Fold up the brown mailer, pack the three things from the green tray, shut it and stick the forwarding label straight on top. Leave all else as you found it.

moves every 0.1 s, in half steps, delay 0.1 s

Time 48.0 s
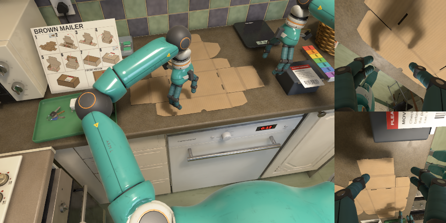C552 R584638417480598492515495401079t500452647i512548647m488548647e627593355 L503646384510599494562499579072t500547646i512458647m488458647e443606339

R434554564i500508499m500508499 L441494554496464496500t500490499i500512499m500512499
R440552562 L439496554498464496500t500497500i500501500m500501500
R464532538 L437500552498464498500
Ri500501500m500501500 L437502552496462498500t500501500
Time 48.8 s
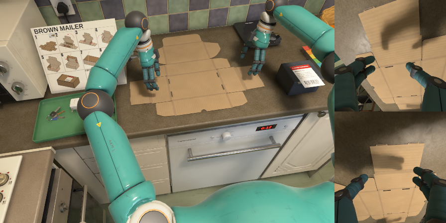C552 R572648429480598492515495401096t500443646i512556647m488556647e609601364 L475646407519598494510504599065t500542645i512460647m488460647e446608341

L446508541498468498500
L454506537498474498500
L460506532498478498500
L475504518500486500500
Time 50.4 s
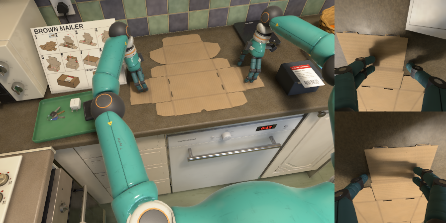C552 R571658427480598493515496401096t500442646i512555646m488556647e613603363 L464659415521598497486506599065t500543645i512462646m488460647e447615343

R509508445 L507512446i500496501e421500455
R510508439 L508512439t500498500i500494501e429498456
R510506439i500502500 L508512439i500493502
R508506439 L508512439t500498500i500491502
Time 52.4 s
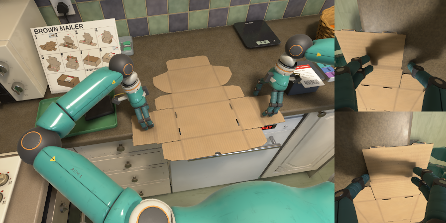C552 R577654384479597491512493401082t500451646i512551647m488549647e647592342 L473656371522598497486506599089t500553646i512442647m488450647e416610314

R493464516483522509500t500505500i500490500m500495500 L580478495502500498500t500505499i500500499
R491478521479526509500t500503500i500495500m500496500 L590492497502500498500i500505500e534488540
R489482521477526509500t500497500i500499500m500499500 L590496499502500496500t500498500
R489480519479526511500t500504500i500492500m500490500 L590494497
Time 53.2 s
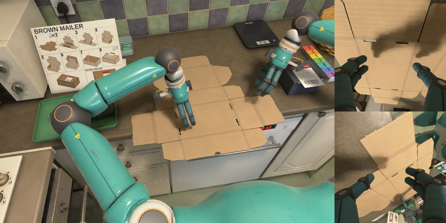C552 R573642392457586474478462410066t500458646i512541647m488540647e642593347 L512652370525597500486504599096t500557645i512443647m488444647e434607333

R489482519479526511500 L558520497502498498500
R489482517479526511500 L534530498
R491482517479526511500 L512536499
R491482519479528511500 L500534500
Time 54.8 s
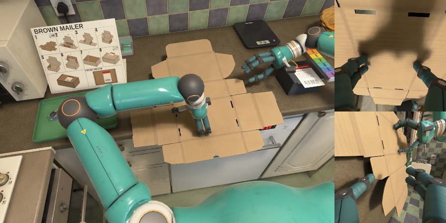C552 R566641404413546484455411488066t500458646i512541647m488541647e648603346 L521657367522593528486475596097t500559646i512445646m488444647e435606333

R500542504492510504500 Lt500497501
R500532504496504502500 Lt500496500
R500516502 Li500499501
hold
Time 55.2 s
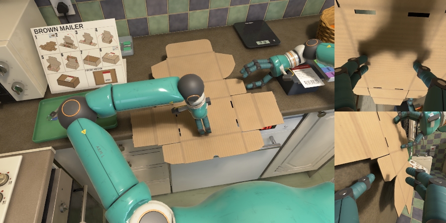C552 R567648404411544486457410494066t500458646i512541647m488541647e649606346 L521657367523593528486475596097t500558645i512444646m488444647e435606333

L498520502
Lt500496501
hold
hold
R498502504 Lt500495501i500499502
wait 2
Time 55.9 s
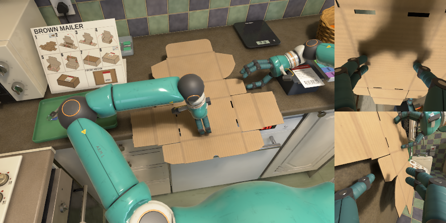C552 R566648404411544486457410494066t500458646i512541647m488541647e649606346 L521657367522593528486474596096t500558645i512444647m488444647e435606333

hold
R482500501
R466500498 Li500498500
R458502497 Lt500495500
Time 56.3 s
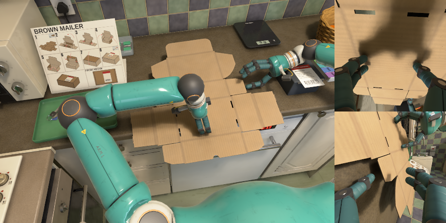C552 R564648404411544486457410494066t500458646i512541647m488541647e648605347 L521657367522593528486474596096t500558645i512444647m488444647e435605333

R462502494500498500500
R476500497 L498522504494500500500
R490498501500500498500 L498522506486500499500t500495501
R494496500 L496524506482500497500
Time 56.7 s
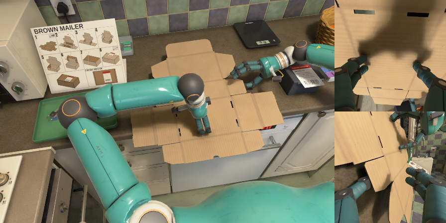C552 R557648403411544485456410493066t500458646i512541647m488541647e646605349 L521657368523594525486478597096t500557645i512443647m488444647e435606334

R494496498 L496524506480500497500t500495501
R494496498498502498500 L498524504480500497500
R496496500 L498524504482500497500
R496496500 L498524504482500499500i500500501
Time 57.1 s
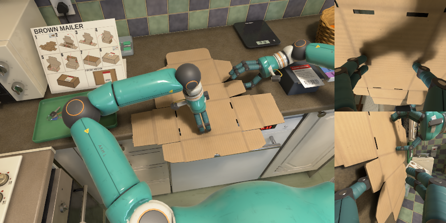C552 R556647402412545486455411494067t500457646i512541647m488541647e646604349 L520658369525596511486493599096t500557645i512443647m488444647e437609335

R492492498498502498500 L498522502482500499500i500501500
R466476496491504490500t500502499 L498522500488500499500
R438466494485508485500
R417478493483512481500 Lt500497501
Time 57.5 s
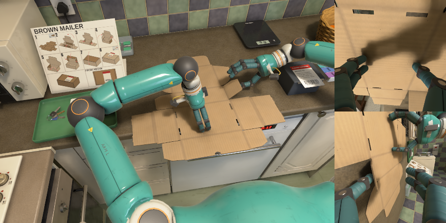C552 R551643402414549486451413499067t500457645i512541647m488541647e642600350 L520659369526596502485502599096t500556645i512442646m488444647e438610337

R415502493485512479500e435458522 Li500502501
R430524494489510479500t500503500
R448538497493508482500 Lt500497501
R466540498495504488500 Li500503501
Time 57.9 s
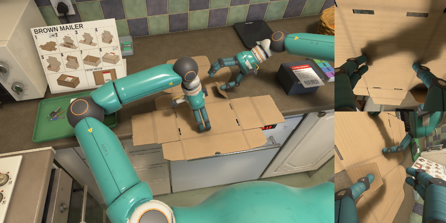C552 R534645400421560487438422512065t500458645i512541647m488541647e629593355 L520659369526596502485502599096t500557645i512443646m488444647e438610337

R480536497500502492500 Li500503502
R490522501 Lt500497501
R502504502t500498501
R528474506503498510500
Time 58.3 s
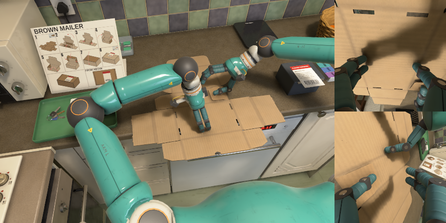C552 R531650399424564488435426514062t500462645i512541647m488541647e626593356 L520659369526596502486502599096t500557646i512443647m488444647e438610337

R559444509505494518500t500495501 Li500503501
R582452499505494518500
R587476483505494512500 Li500504501
R575494451506494508500t500500499 Lt500498501
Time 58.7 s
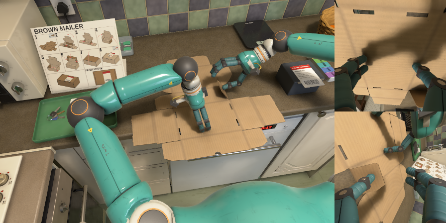C552 R544641399418556487443419509066t500458646i512541647m488541647e641595349 L520659369526596501486502599096t500557646i512443647m488444647e438610337

R566502424506496508500
R559506410504496508500t500501500 Lt500498500
R557506410504494508500
R557506410506494508500 Li500504501
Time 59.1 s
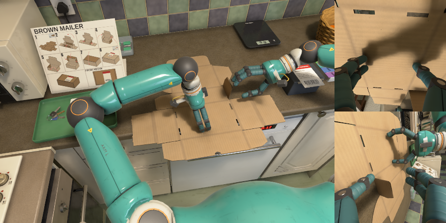C552 R559642382415552487447415503066t500458645i512541647m488541647e659598332 L520659369526596501486502599096t500557646i512444647m488444647e438610337

R557508410506494508500
R553518415504494508500
R544530423504494508500
R527554440504494508500
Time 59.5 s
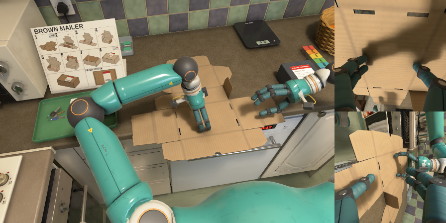C552 R571645363413547487453412497065t500458646i512541647m488541647e671605313 L520659369526596501486503599096t500557645i512444647m488444647e438610337

R506570460504496506500
R476554473502496504500
R457522485 Lt500497501
R459480492
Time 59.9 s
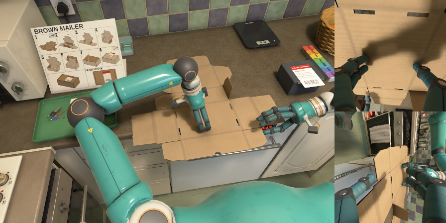C552 R570656354411544486457410493065t500458646i512541647m488541647e672606313 L520659369526596501486503599096t500557645i512444647m488444647e438610337

R468446496502500496500
R464432494510496495500 Li500505501
R451436489516492495500
R435460482519490489500e472464540
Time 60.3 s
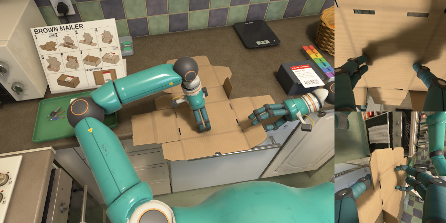C552 R561645352413547486454412488067t500456646i512541647m488541647e670604316 L520659369526596501486503599096t500557646i512444647m488444647e438610337

R424488476521488485500
R422514477521488485500
R429536480517490487500
R447546489511494487500t500502500
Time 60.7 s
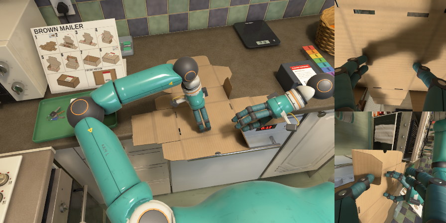C552 R545644347420559487447421470067t500457646i512541647m488541647e658594330 L520659369526596501486503599096t500557646i512444646m488444647e438610337

R468544498505498490500
R486528503502500494500
hold
Li500505501
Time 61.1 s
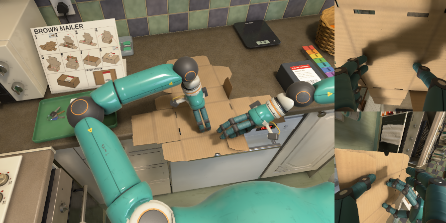C552 R539651346425565488442426466062t500462645i512541647m488541647e652590335 L520659369526596501486502599096t500557646i512444646m488444647e438610337

Rt500496500
Lt500496501
Rt500495500
R504498504498500502500t500494500
R528468506493502510500t500493500
R559442513489506517500
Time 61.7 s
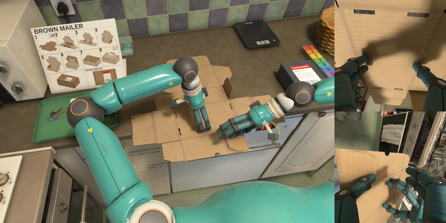C552 R540650346424564487443425467065t500459645i512541647m488541647e656593333 L520659369527596502486502599096t500557646i512444646m488444647e438610337

R584448523489506515500
R596472532490504509500t500501501
R600490538490504507500t500502501 Lt500496500
R603498540490504507500t500503500 Li500506502
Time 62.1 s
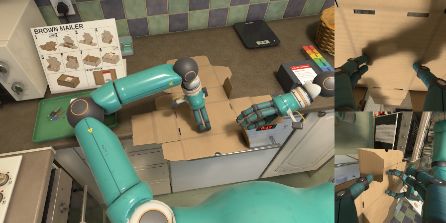C552 R559640351417555487449418475068t500456645i512541647m488541647e670603315 L520659369526596502485502599096t500557646i512444646m488444647e438610337

R603502540490504505500
R601504540490504505500t500501500
R593514541490504505500
R583530543490504505500
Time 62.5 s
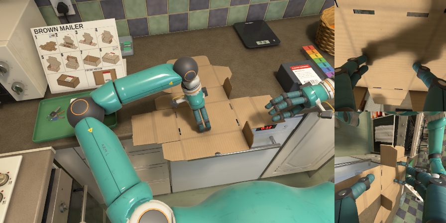C552 R581641359414550486453414483066t500458645i512541647m488541647e674607306 L520659369526596501486503599096t500557645i512443647m488444647e438610337

R565554546490504507500
R545570545490506505500
R516568535492504502500
R485554521494502502500
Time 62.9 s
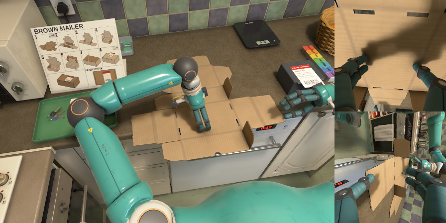C552 R594652368412545486456411491061t500463645i512541647m488541647e672607311 L520659369526596501486503599096t500557645i512443647m488444647e438610337

R452538507t500490501
R422516497t500480504 Lt500496501i500506501
R432480494t500472505
R450444495t500470504 Lt500495502
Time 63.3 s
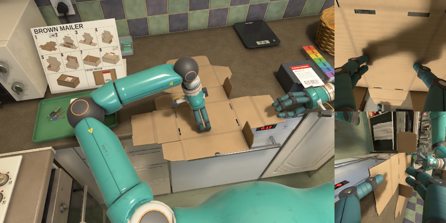C552 R586654370412546486455411493051t500473643i512541647m488541647e671606315 L520659369526597502486502599096t500558645i512445647m488444647e438610337

R462416504t500475501
R460400508t500494500 Li500506501
R446408509t500507500e483474521
R430420506t500511500e476466529
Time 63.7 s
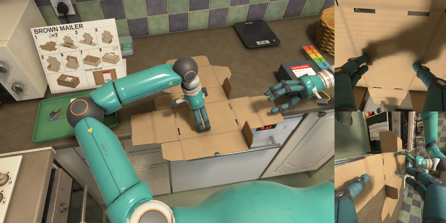C552 R576636370412545485456411493077t500447646i512541647m488541647e669602318 L520659369526597502485502599096t500557646i512444647m488444647e438610336

R418436499t500509500
R409454489
R401472486 Lt500495500
R399490486
